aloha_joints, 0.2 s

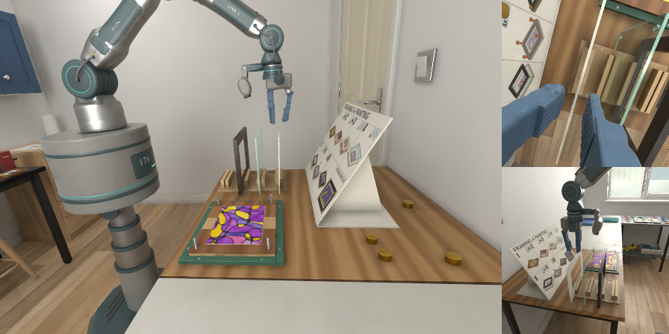R joints -2 43 85 0 52 -88, 655 25 233, -1 0 -100, -100 0 1, 24. Torso joints 269. Base. Camera 677 -810 352, -13 94 -32, 99 11 -8
[-0.041, 0.752, 1.490, -0.003, 0.902, -1.529, 0.27, 0.269, 0.000, 0.000, 0.000]

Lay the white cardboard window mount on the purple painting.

[-0.039, 0.810, 1.465, -0.002, 0.887, -1.531, 0.27, 0.269, 0.000, 0.000, 0.000]
